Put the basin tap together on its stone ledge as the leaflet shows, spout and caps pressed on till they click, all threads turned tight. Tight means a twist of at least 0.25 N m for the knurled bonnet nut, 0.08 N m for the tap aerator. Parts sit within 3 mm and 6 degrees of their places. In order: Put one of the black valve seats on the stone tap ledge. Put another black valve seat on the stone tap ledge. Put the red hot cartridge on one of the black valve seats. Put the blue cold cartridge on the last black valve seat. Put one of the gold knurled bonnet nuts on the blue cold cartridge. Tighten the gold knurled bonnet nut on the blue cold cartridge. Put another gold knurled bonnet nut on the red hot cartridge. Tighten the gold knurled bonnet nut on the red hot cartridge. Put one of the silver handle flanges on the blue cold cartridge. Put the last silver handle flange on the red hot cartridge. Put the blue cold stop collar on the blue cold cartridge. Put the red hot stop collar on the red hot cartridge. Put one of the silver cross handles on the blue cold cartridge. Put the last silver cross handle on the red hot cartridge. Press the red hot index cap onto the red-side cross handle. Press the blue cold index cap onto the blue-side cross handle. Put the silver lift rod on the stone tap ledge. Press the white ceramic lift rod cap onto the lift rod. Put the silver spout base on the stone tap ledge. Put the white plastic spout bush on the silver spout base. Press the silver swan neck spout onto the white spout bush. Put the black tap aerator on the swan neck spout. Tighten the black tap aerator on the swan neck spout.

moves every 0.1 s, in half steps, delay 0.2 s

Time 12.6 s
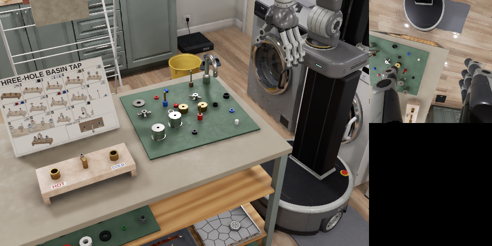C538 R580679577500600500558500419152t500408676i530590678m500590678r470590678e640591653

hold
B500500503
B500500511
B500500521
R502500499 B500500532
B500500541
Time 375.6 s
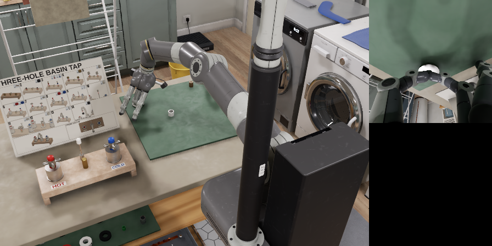C538 R445759616474596507467498406000t500485658i530611667m500506659r470611667e517669532

R503490485498490488500t500480503i500511491m500526503r500511491
R503492489498490488500
R502494487498490488500
R503494485499490489500t500497500
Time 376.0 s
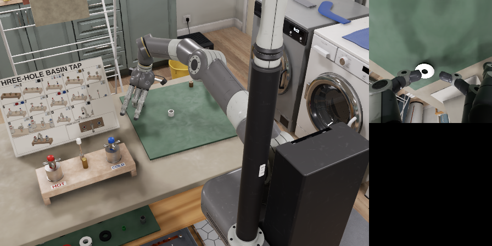C538 R446757613481598505473500404044t500466661i530623658m500533663r470624658e515667531

R504492486500492491500
R502494492
hold
hold
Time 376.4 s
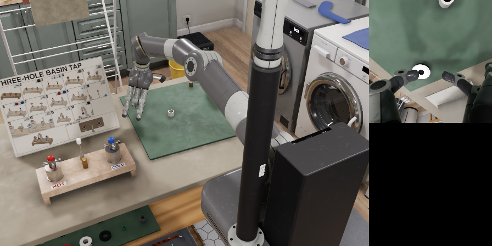C538 R447755611488599504480501402052t500462661i530624657m500537663r470625657e512667529

hold
B507500500
B518500500
B524500499
B519500498
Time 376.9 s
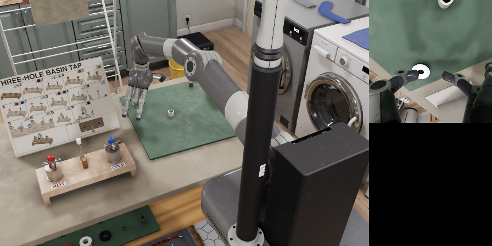C538 R446755612488599504480501402052t500462661i530624657m500537663r470625657e510667532

hold
R503494496500500500500
hold
hold
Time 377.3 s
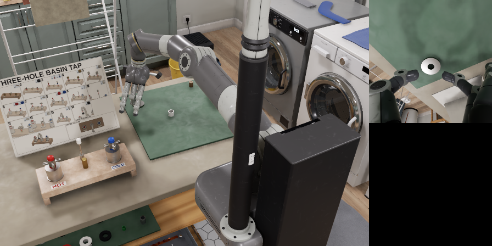C538 R444755619488599503479501402052t500462661i530624657m500537663r470625657e508668537

hold
hold
R501508497
R499520498
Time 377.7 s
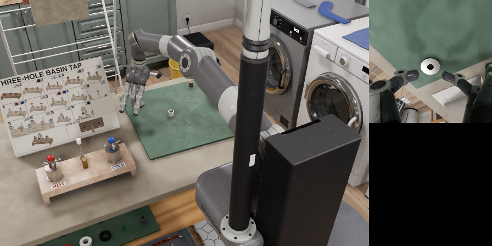C538 R443755618488599503479501402052t500462661i530624657m500537663r470625657e508668537

R499530498
R499532498498500501500
R499528498
R500520500
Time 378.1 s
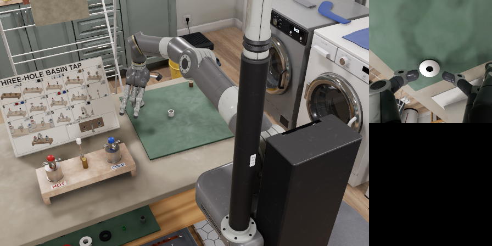C538 R443760618488599503479500402052t500462661i530624657m500537663r470625657e508671537

R500510500
hold
hold
R502500499
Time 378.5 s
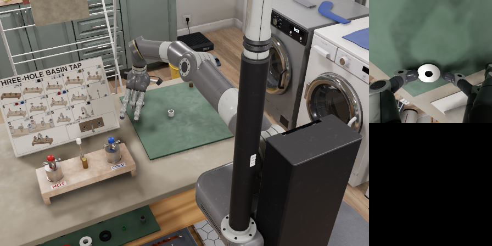C538 R443764618488599502479500402052t500461661i530624657m500537663r470625657e507672538

R502496499t500500499
hold
R500496500
Rt500505498m500496497
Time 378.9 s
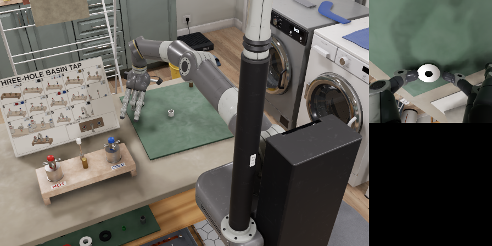C538 R443763618488599502479500402052t500461660i530624657m500537663r470625657e508672538

Rt500505498m500495497
Rm500495497
Rt500498501m500496499
Rm500494500
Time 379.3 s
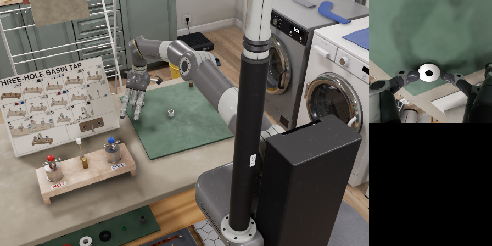C538 R443763618488599502479500402044t500465659i530624657m500533661r470625657e508672538

Rm500495500
R500500500m500495500
Rt500502499m500498499r500499500
Rt500506498i500497503m500493497r500497502
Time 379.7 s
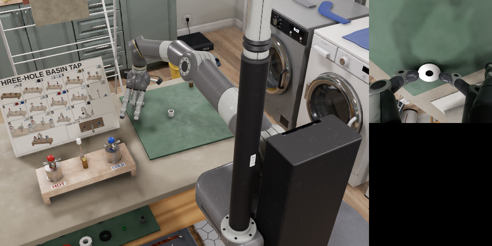C538 R443763617488599502479500402042t500462660i530624657m500528660r470625657e508672538

Rt500510496i500494505m500487494r500493506
Rt500513495i500493506m500481491r500492506
Ri500492506r500492506
Rt500513494i500492506r500492506
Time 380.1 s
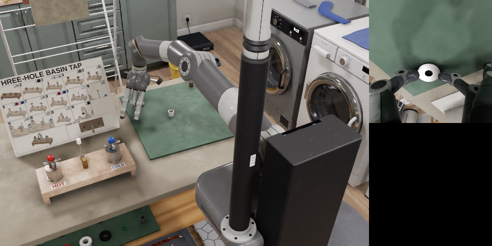C538 R443763618488599503479500402041t500463659i530619661m500527660r470619662e508672538

Ri500492506r500492505
Ri500492505r500492505
Ri500492505r500492505
Ri500492505r500492505
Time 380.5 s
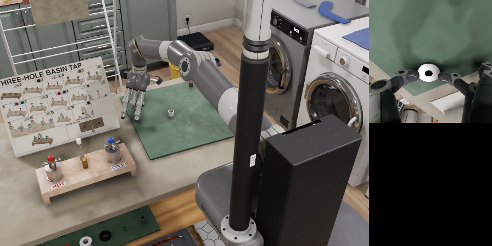C538 R443763617488599502479500402040t500463659i530613666m500527660r470609668e508672538

R501500502502500499500i500492505r500492504
R501494502i500492505r500492504
R501486502i500492505r500493504
R500476500i500492505
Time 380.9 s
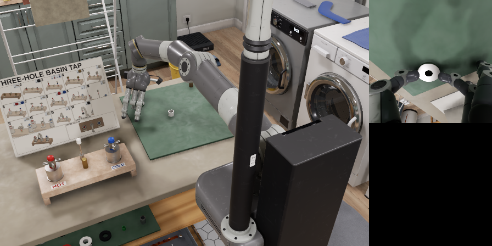C538 R443762617488599502479499402040t500463659i530609669m500527660r470599674e507672538

R498462496i500492504
R495440491i500492504
R492424481
R490418473
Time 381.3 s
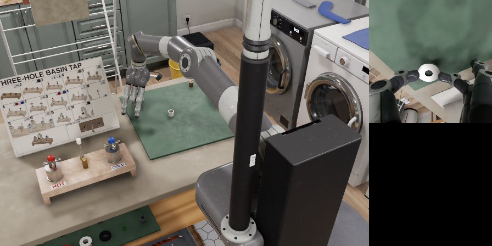C538 R443754617488599503479500402040t500463659i530599674m500527660r470595676e508665536

R490424464
R484438449
R480454436
R474468425
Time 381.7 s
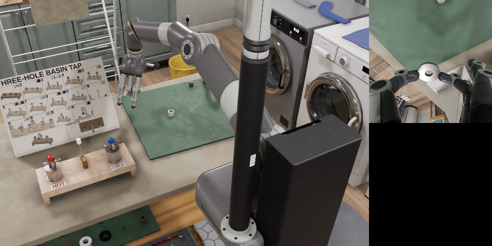C538 R440738609488599503479501402040t500463659i530596676m500527660r470595677e510649532

R474476421
R474478421497502499500
R477478422
R477480422500502500500
